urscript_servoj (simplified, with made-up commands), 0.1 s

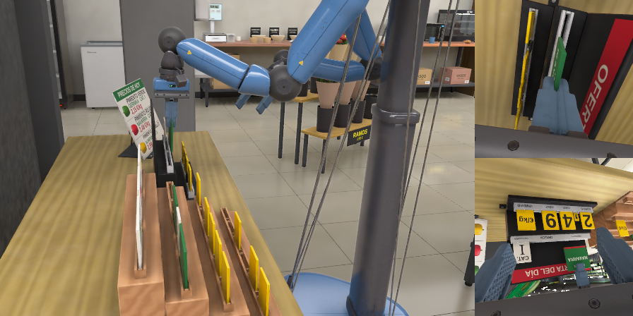R joints 1 -35 135 35 -65 -47, 345 -104 1057, 55 51 -66, -66 75 2, 94. L joints -7 25 90 -1 -113 -71, 578 163 1070, 5 2 -100, 97 23 5, 3. Torso joints 840. Base. Camera 401 1322 1383, -1 -94 -34, -100 1 2
right: servoj([0.0231, -0.6131, 2.3556, 0.6180, -1.1341, -0.8262])
right: rq_move(0)
left: servoj([-0.1164, 0.4375, 1.5743, -0.0244, -1.9640, -1.2323])
left: rq_move(247)
set_torso([0.840])
set_base([0.000, 0.000, 0.0000])

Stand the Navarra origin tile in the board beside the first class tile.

right: servoj([0.0227, -0.6115, 2.3545, 0.6181, -1.1349, -0.8255])
left: servoj([-0.2056, 0.5124, 1.4361, -0.0078, -1.9379, -1.1623])
left: rq_move(254)
